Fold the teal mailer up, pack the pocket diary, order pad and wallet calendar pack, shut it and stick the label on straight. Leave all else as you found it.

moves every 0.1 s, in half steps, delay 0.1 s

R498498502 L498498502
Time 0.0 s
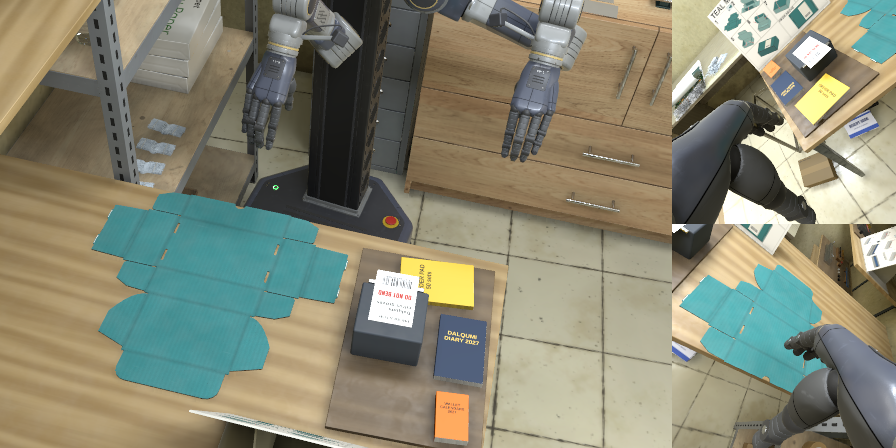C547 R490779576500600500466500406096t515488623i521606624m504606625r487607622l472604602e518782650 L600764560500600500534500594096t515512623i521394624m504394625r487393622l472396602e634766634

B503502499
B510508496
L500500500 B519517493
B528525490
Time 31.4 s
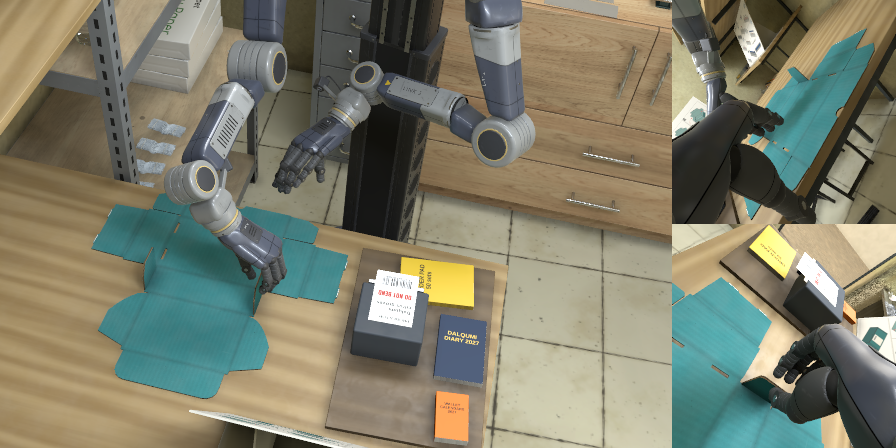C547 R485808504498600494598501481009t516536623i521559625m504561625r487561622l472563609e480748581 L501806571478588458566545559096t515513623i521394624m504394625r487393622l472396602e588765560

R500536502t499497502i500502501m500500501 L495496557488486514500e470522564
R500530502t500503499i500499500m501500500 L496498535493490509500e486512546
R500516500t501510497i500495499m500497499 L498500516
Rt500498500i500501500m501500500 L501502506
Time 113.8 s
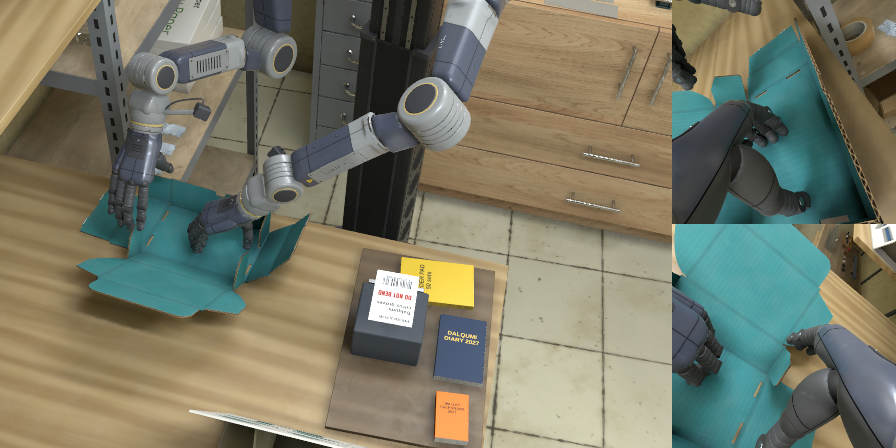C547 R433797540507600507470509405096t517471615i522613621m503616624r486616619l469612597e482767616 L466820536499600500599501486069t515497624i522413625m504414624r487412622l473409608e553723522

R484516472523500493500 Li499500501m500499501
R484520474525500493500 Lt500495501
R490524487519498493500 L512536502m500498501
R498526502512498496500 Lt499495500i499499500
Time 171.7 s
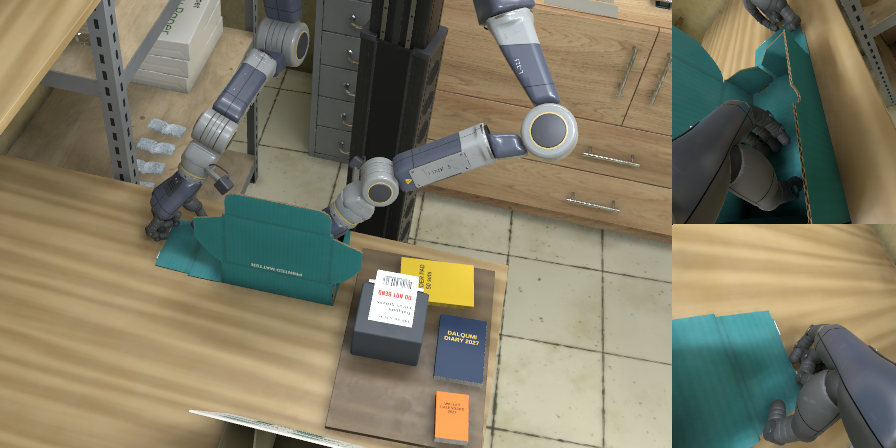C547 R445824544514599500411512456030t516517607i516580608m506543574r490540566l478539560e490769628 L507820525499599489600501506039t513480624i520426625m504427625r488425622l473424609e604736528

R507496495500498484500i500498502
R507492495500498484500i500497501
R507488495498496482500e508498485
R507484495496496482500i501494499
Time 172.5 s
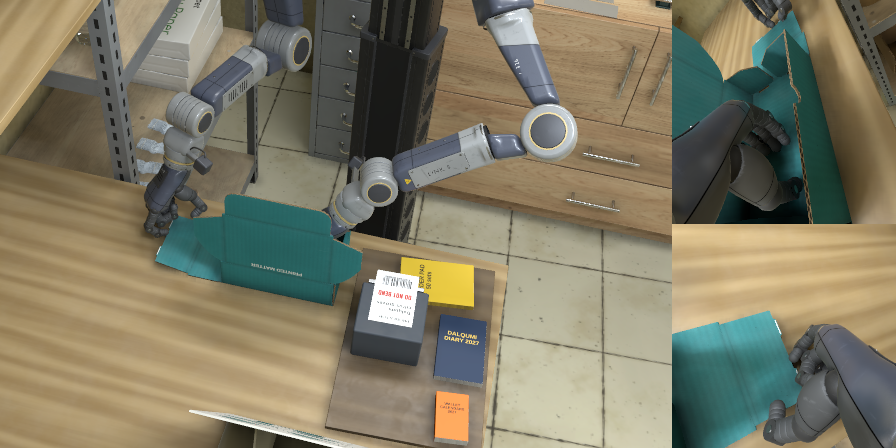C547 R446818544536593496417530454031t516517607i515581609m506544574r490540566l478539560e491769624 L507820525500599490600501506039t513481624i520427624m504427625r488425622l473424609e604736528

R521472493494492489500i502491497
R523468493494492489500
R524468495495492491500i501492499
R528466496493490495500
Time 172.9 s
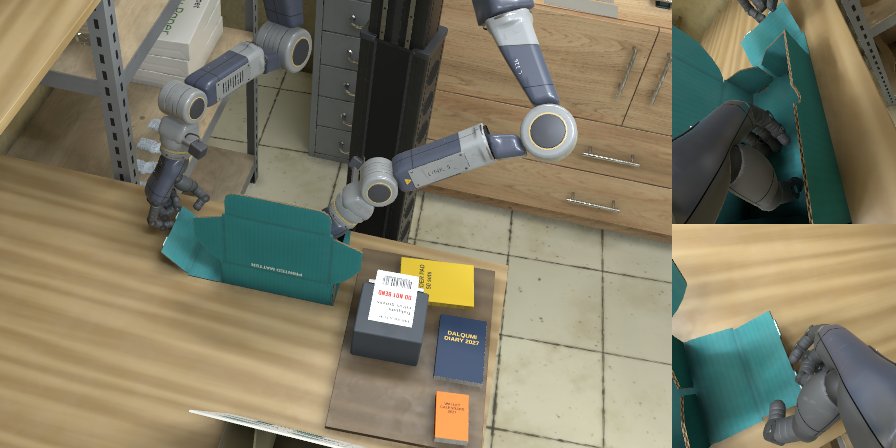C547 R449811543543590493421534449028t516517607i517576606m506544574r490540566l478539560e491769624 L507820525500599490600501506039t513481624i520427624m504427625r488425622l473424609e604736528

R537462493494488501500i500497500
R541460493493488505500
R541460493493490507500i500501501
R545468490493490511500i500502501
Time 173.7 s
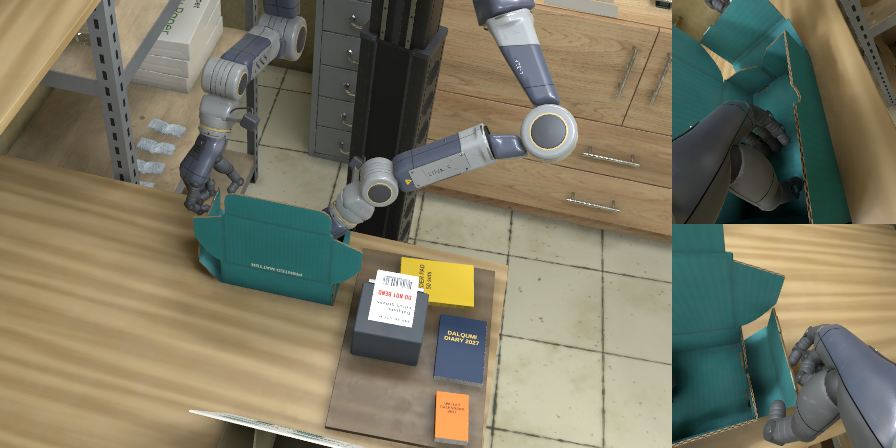C547 R468797539529595489426514434028t516517607i516575608m506544574r490540566l478539560e489769636 L507820525500599490600501505039t513481624i520426625m504427625r488425622l473424609e604736528

R561504486493488523500i500502500
R557510489492490519500
R543510490494492515500
R525508493497496510500
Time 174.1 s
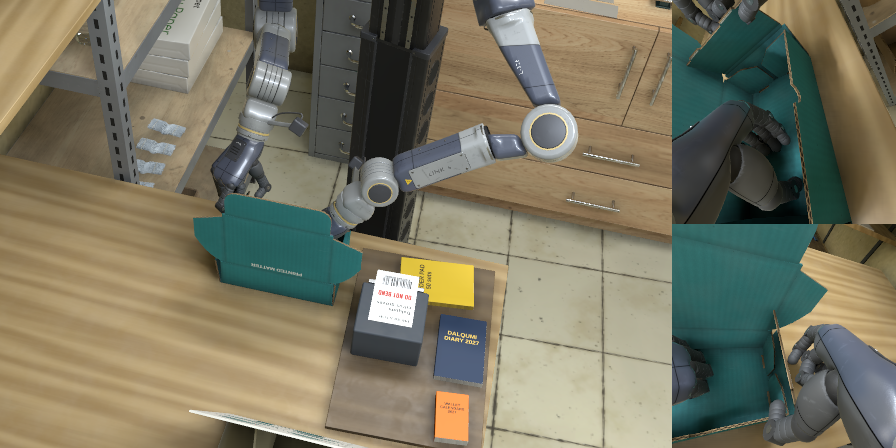C547 R480798537514598485430499428029t516517607i516578608m506544574r490540566l478539560e486769640 L507820525499599490600501505039t513480624i520426625m504427625r488425622l473424609e604736528

R511504494
Ri500499500
hold
hold
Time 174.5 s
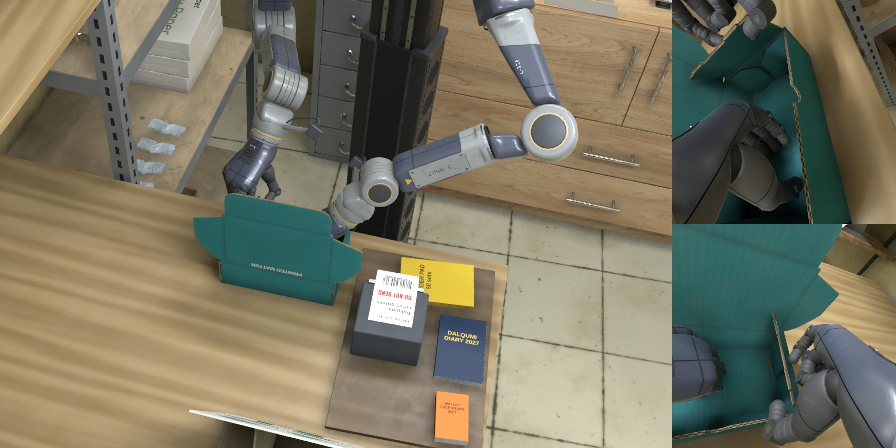C547 R482798536511598484431496428029t516517607i516578608m506544574r490540566l478539560e486769639 L507820525500599490600501505039t513481624i520426625m504427625r488425622l473424609e604736528

hold
R496494501
R490484501i500498499
R482472502
R476460505
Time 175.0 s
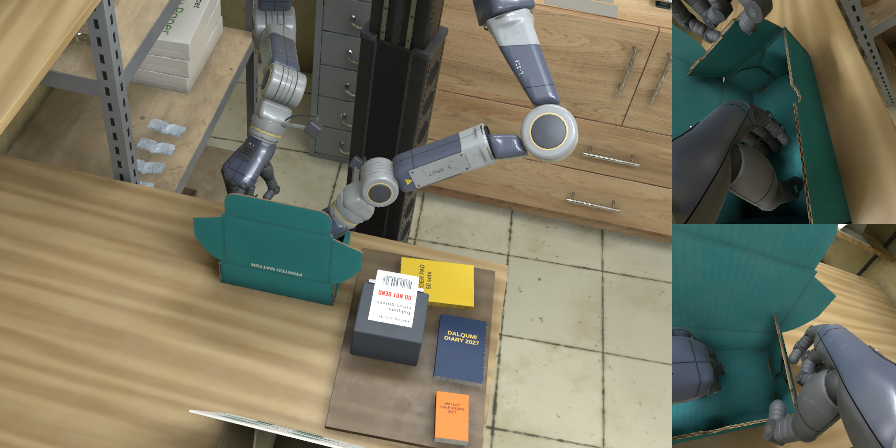C547 R480796536511598484431496428029t516517607i516577607m506544574r490540566l478539560e486769639 L507820525499599490600501505039t513481624i520426625m504427625r488425622l473424609e604736528

R476460505
R480468503
R486480502i500501501
hold
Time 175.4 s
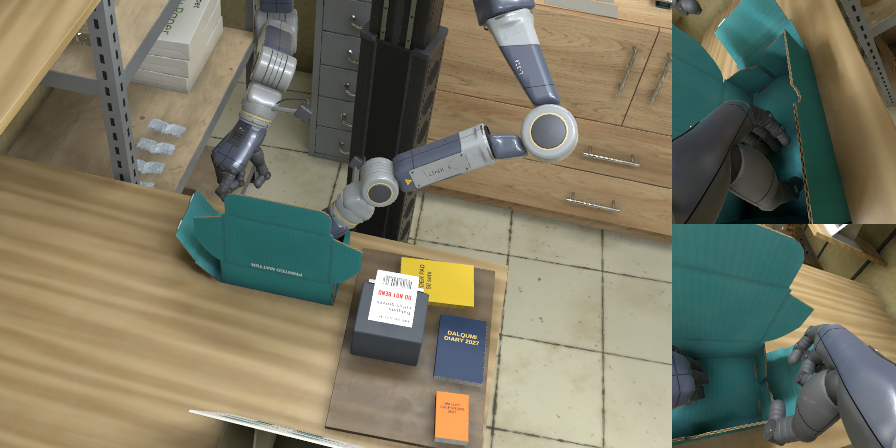C547 R476788537511598484431496428028t516517607i516576607m506544574r490540566l478539560e487769637 L507820525499599490600501505039t513481624i520426625m504427625r488425622l473424609e604736528

hold
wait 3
Rt501498503i500503505m500500504r500500501
Rt501491512i500512514m499503521r500498512l501499504
Rt502481516i502522516m498524542r498512541l501501526
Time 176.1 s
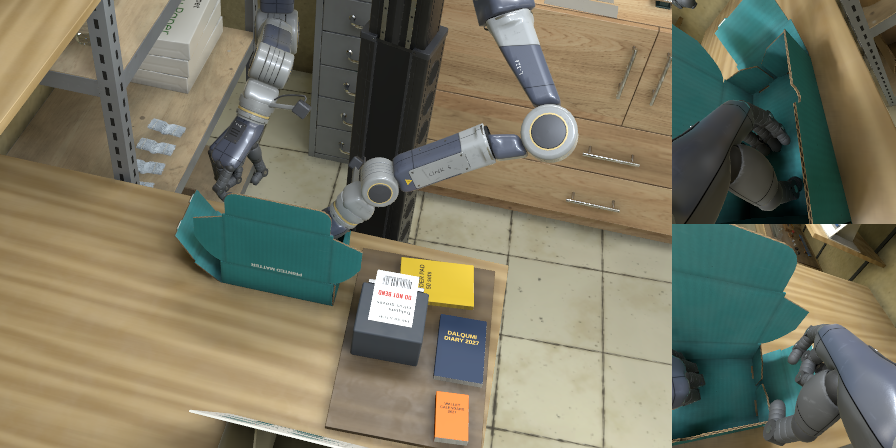C547 R476787538511598484431496428031t517516609i516580611m506543577r490540567l478539560e487769637 L507820525499599490600501505039t513481624i520426625m504427625r488425622l473424609e604736528

Rt498475512i504523510m498555545r495539553l497524546
Rt500481505i505514503m499553529r497565541l492559540
Rt499490500m500538509r500549517l492558519
Rt499497499i502501500m500518500r502526501l497537498
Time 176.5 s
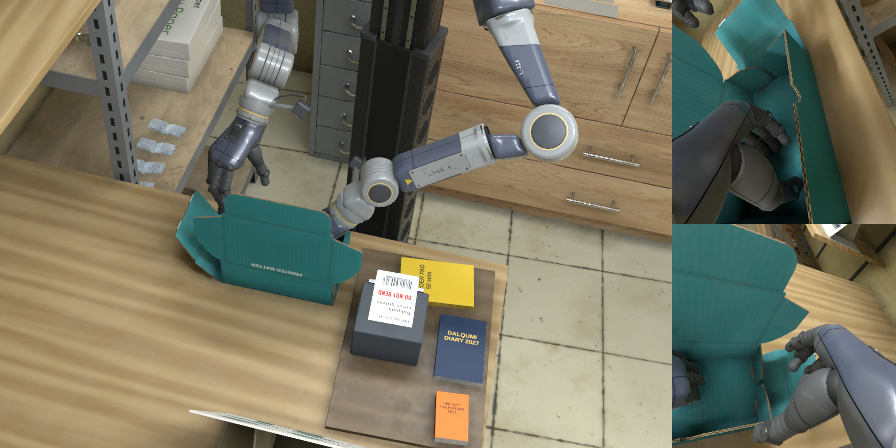C547 R476787538511598484431496428095t516490624i520605624m504595626r486587624l473577611e487769637 L507820525499599490600501505039t513481624i520426625m504427625r488425622l473424609e604736528

Rr501512497l500513495
R498500498500498500500t499504501i500493501m500496500r500501498l501495502
R490500501501488504500t499512501i500489501m500489500r500491499l500488503
R480500503499476508500t500516501i500487501m500489500l500489503
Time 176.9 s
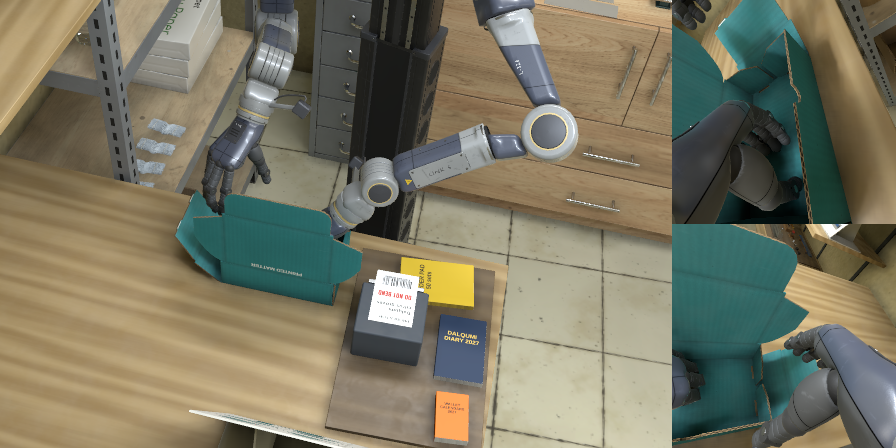C547 R475787538511598484432496426096t515490624i521601625m504602626r488601622l473594607e487769638 L507820525499599490600501505039t513480624i520426625m504427625r488425622l473424609e604736528

R466502504500458512500t500513500i500489500m500489500r500488500l500494501
R455504508500442518500t500511500i500489500m500488500r500488500l500497500
R449504511501434522500t500512500i500490500m500488500r500488500l500496500
R447504511503432522500t500505500i500490500m500489500r500495500
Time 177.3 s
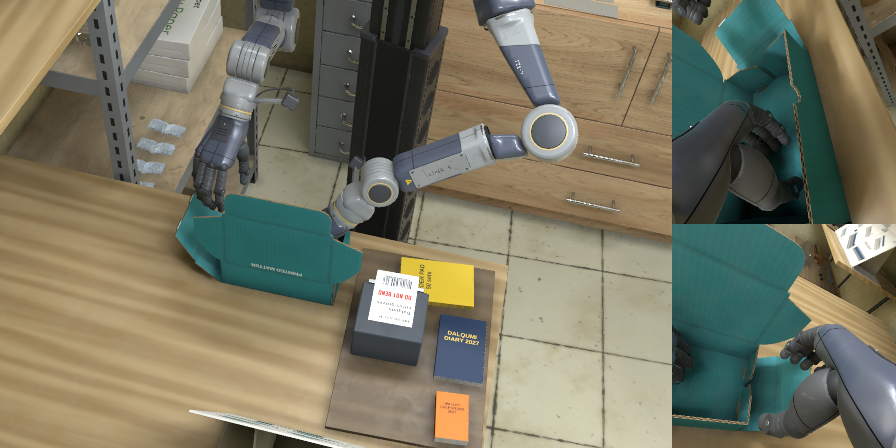C547 R467788539505599488463490407064t515507624i521586626m504587626r488585622l473583610e487769640 L507820525499599490600501505039t513481624i520426625m504427625r488425622l473424609e604736528

R447504509507432521500t500504500i500496500m500495500r500495500l500498500
R447504509507430519500t500503500i500496500m500496500
R447504509509428519500t500499500i500499500m500499500e516494405
R447504509511428521500t500505499i500495499m500497499
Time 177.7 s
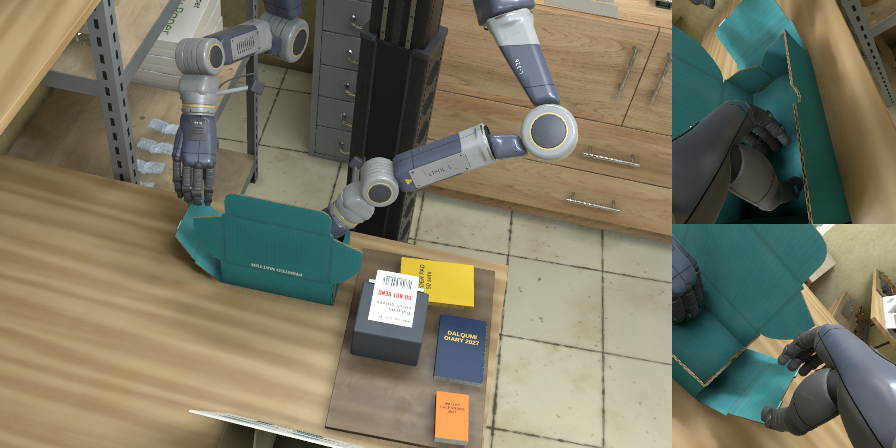C547 R455789542495600492516493402050t515514625i521579626m504579626r488579622l473581610e491769625 L507820525499599490600501505039t513480624i520426625m504427625r488425622l473424609e604736528

R449506509514428518500t500501500i500499500m500499500
R443506509516428518500t500506500i500497500m500498500
R449504509514432516500t500500501i500502500m500501500
R457508508514442512500
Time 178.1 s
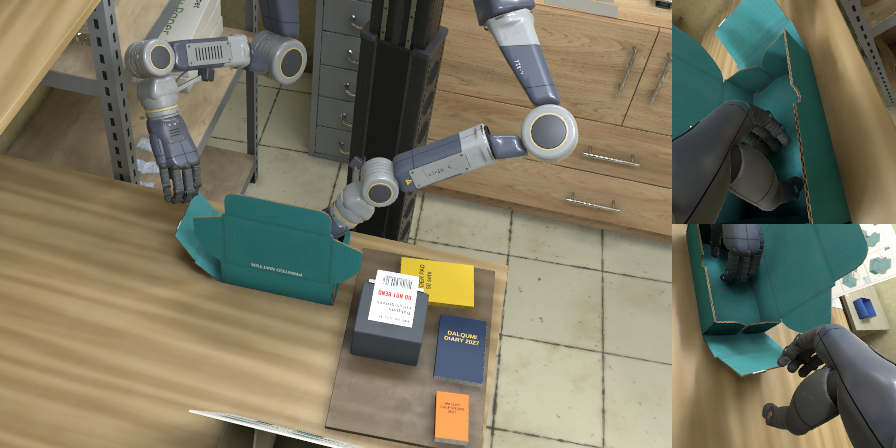C547 R443789544484599496565507425045t515517624i521576625m504577625r488578622l473581610e484764605 L507820525499599490600501505039t513481624i520426625m504427625r488425622l473424609e604736528

R472524506511456505500t500498500m500501500
R490540501505470495500
R502542498501482492500
R505536495499490494500
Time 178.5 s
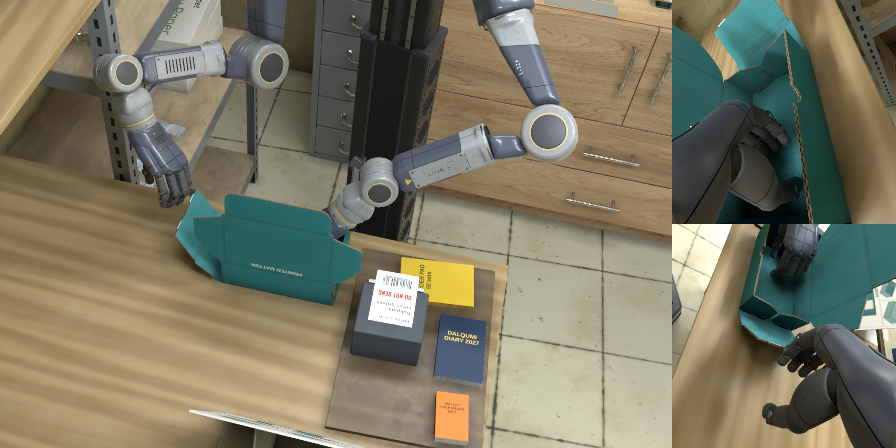C547 R438796545485599497585512449048t515516625i521578625m504578625r488578622l473581610e479761600 L507820525500599490600501505039t513481624i520426624m504427625r488425622l473424609e604736528

R504524498499496496500
hold
hold
R510502497499500492500
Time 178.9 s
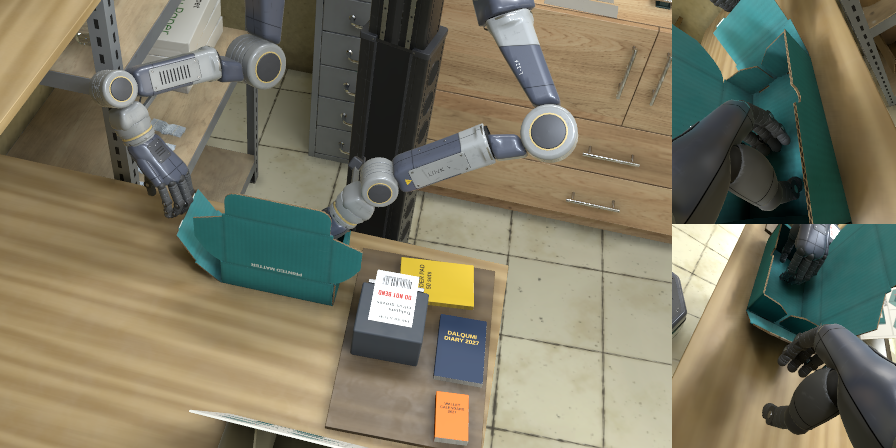C547 R439800545487599496587509451048t515515625i521578625m504578625r488578622l473581610e478761601 L507820525500599490600501505039t513481624i520426624m504427625r488425622l473424609e604736528

R521502493496500482500
R529496492496496484500
R535492489498494488500
R541486487499492494500
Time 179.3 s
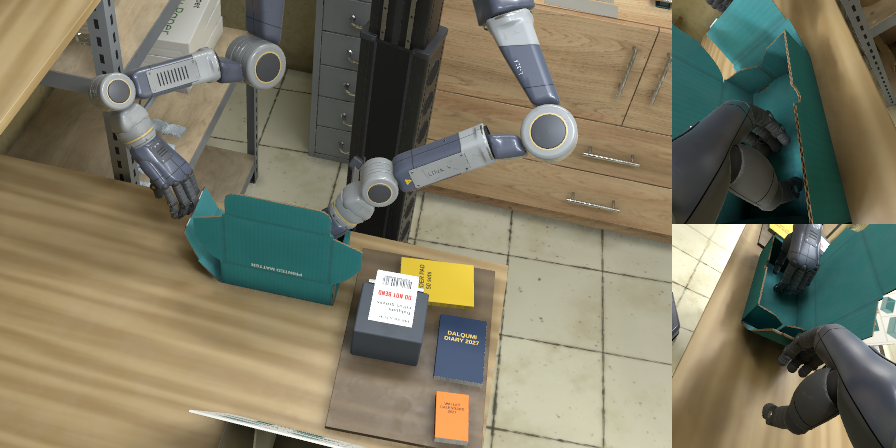C547 R444799543497600494588499453047t515515625i521578625m504578625r488578622l473581610e479761600 L507820525500599490600501505039t513481624i520427624m504427625r488425622l473424609e604736528

R545480486500488498500
R547482486500486500500
R547488486500488498500e520500495
R549496486499488496500
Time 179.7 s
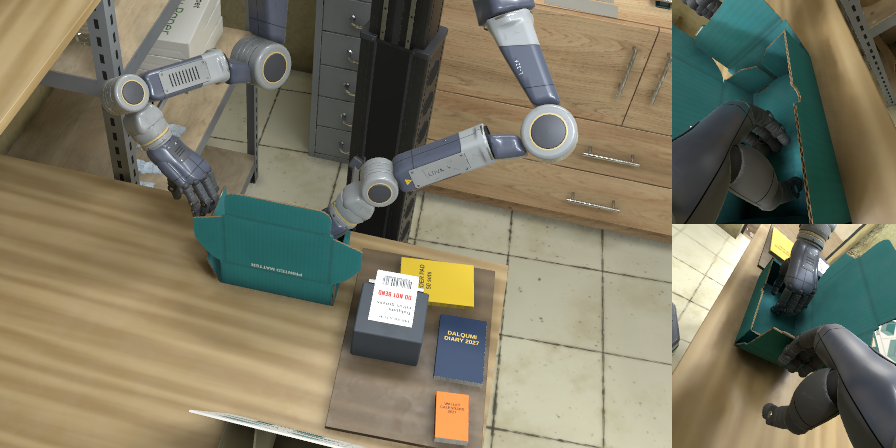C547 R454795540500600493592498461047t515515625i521578625m504578625r488578622l473581610e482761600 L507820525500599490600501505039t513481624i520426624m504427625r488425622l473424609e604736528

R548502484497488494500
R549504486497490494500
R549506486497490492500
R543516486496490486500
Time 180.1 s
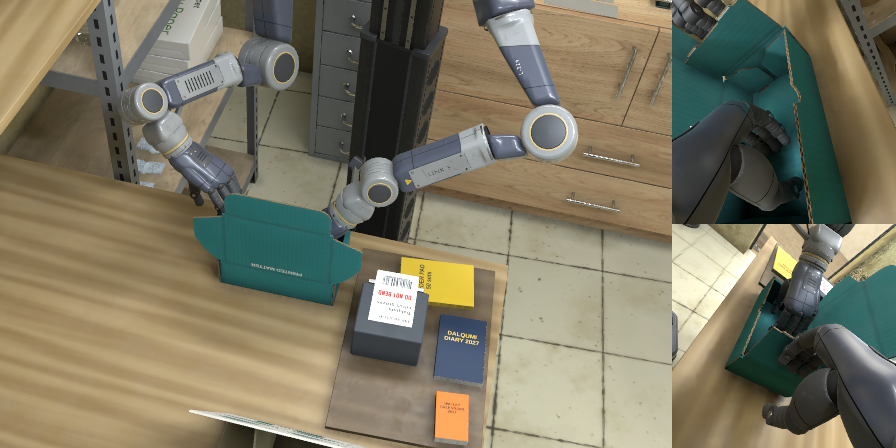C547 R465796537504600492595493469047t515515625i521578625m504577625r488578622l473581610e485762600 L507820525500599490600501505039t513481624i520426624m504427625r488425622l473424609e604736528

R535528489496490482500
R529538492495494480500
R523544493496498482500i500504501
R515544494
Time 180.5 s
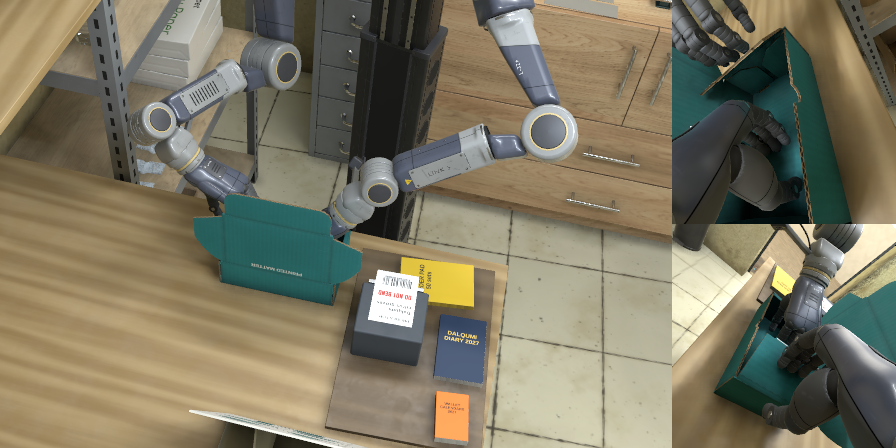C547 R473802535518598490595480475046t515515625i521575625m504578625r488578622l473581610e485762600 L507820525500599490600501505039t513481624i520426624m504427625r488425622l473424609e604736528

R512542496501500504500i500504501
R508536497502500514500i500503500
R506532497505500520500i500501500
R506524497505500522500i500499500
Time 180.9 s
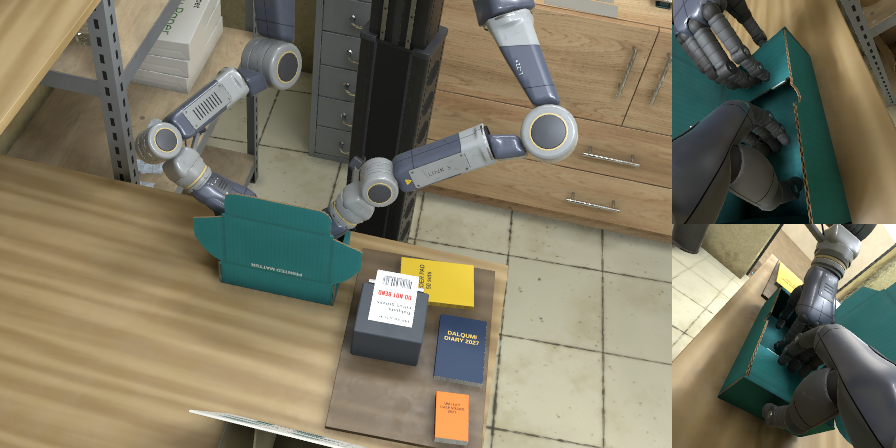C547 R476810534514599490595484475048t515515625i521579626m504578625r488578622l473581610e487763602 L507820525500599490600501505039t513481624i520426624m504427625r488425622l473424609e604736528

R504516498505502520500
R500510500502502512500
Rm500499500
Ri500499500
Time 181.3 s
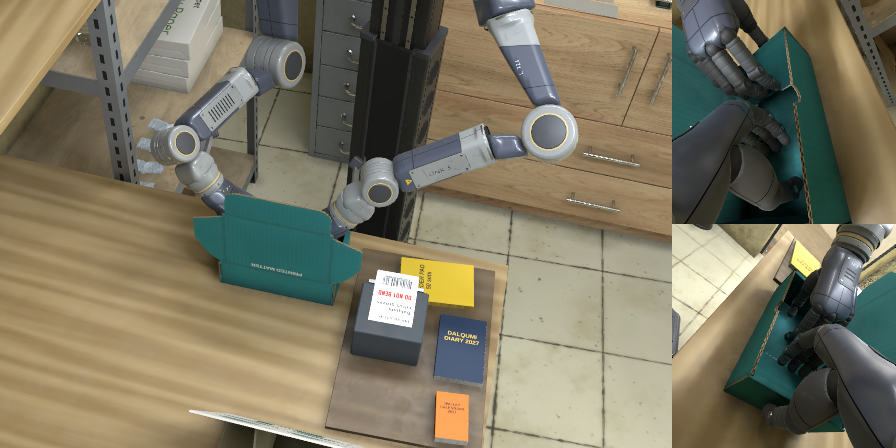C547 R476813534503600492596495474048t515515624i521578626m504579625r488578622l473581610e488763604 L507820525499599490600501505039t513480624i520426625m504427625r488425622l473424609e604736528

hold
Rt500504500m500499500r500496500l500498500
R498504500r500494500l500494500
R498504500502500502500t500508499i500495499m500498499
R498506500
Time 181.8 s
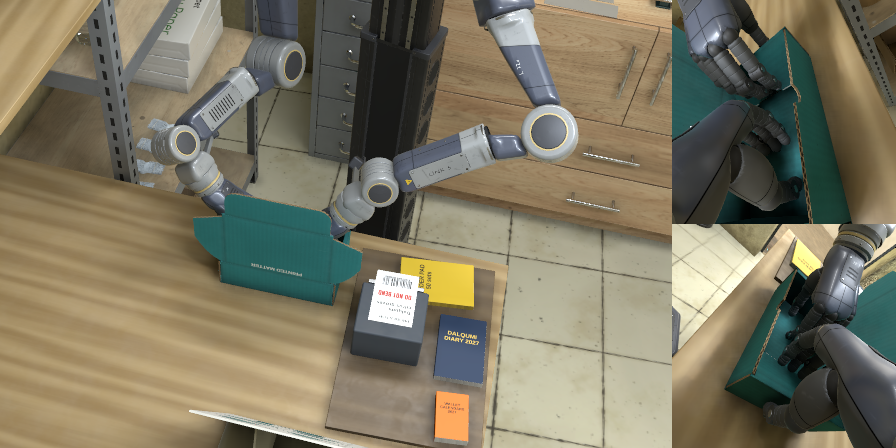C547 R476814534502600493596496474045t515518624i521578626m504578625r488573622l473576610e488763604 L507820525499599490600501505039t513480624i520426625m504427625r488425622l473424609e604736528

R498506500500500502500i500494499m500496499r500498500l500498500
R498506500501500504500t501507499
R498508500t501507499i500495500r500498499
R496508501500500502500t501509499i500495500m500498500r500498499l500498500
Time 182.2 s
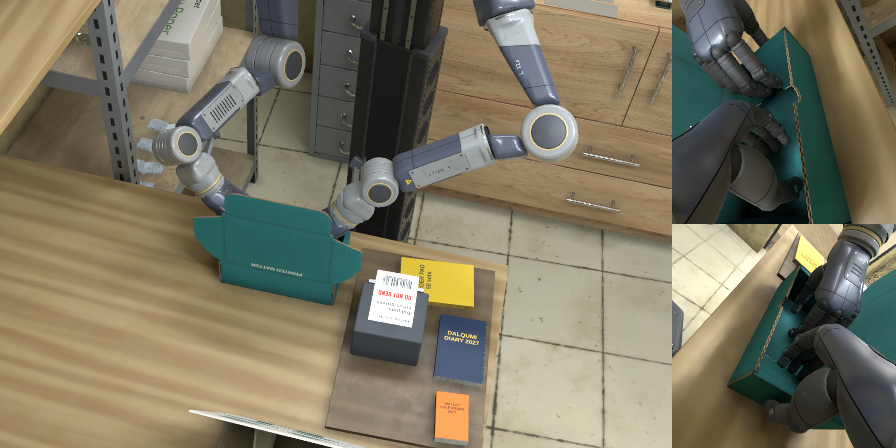C547 R475815534500600493596498474039t515520624i521575625m504575624r488572622l473574610e488763604 L507820525499599490600501505039t513480624i520426625m504427625r488425622l473424609e604736528

R496506501t501510498i500494499m500497500
R496506501t501510498i500493499m500497500l500498500
R496506501t501511498i500492499m500497500l500498500
R498506500t501511498i500492499m500496500
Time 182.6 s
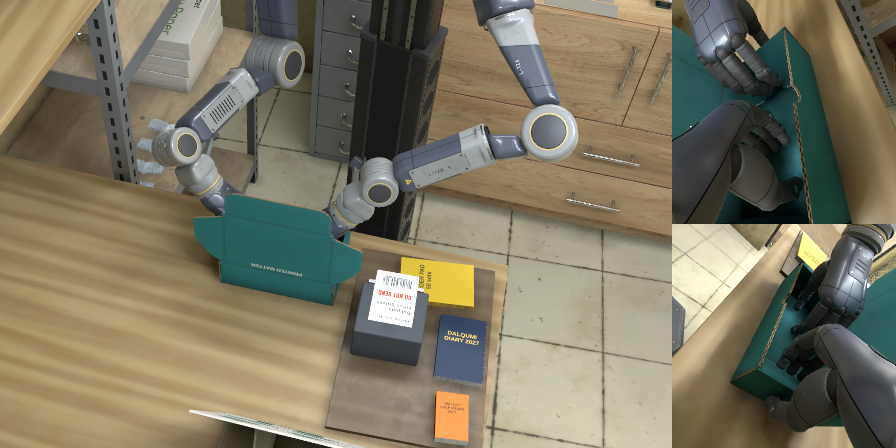C547 R474816534499600493596499474032t515525623i521571625m504572624r488571621l473572610e487763604 L507820525500599490600501505039t513481624i520426624m504427625r488425622l473424609e604736528

R498506500t501512498i500492499l500498500
Rt501513498i500492499m500496500l500498500
R500504498t502514497i500492498m500496499l500497500
Rt502515496i499491498m500496499r500499500l500497500
